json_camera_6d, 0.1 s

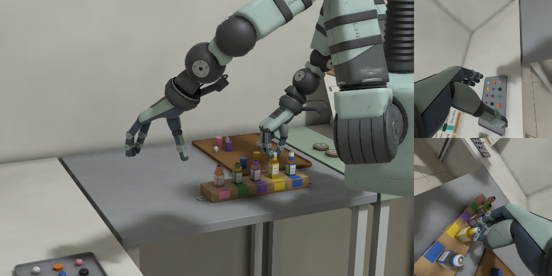R 173 38 1782, 0 96 29, -91 12 -39, 6, tips 13 29 104, 20 49 105, 6 47 105, -8 36 47. L -88 27 1271, 0 96 29, 92 11 -37, 81, tips 13 10 103, 18 -89 104, 3 -89 105, -11 -90 102. Base. Camera 1444, 0 -96 -29
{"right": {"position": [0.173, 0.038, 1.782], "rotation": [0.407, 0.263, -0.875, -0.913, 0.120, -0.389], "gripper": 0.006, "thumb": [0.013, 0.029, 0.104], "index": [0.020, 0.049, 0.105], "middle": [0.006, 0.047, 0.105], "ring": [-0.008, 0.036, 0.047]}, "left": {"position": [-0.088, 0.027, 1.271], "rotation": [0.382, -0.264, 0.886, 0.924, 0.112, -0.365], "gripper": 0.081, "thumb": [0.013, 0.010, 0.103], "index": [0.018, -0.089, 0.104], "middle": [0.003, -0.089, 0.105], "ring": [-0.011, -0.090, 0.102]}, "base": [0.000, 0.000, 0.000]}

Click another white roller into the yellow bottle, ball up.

{"right": {"position": [0.172, 0.038, 1.782], "rotation": [0.407, 0.263, -0.875, -0.913, 0.121, -0.389], "gripper": 0.000, "thumb": [0.014, 0.039, 0.101], "index": [0.019, 0.044, 0.104], "middle": [0.005, 0.043, 0.103], "ring": [-0.008, 0.036, 0.047]}, "left": {"position": [-0.088, 0.027, 1.271], "rotation": [0.382, -0.264, 0.886, 0.924, 0.112, -0.365], "gripper": 0.081, "thumb": [0.013, 0.010, 0.103], "index": [0.018, -0.089, 0.104], "middle": [0.003, -0.089, 0.105], "ring": [-0.011, -0.090, 0.102]}, "base": [0.000, 0.000, 0.000]}
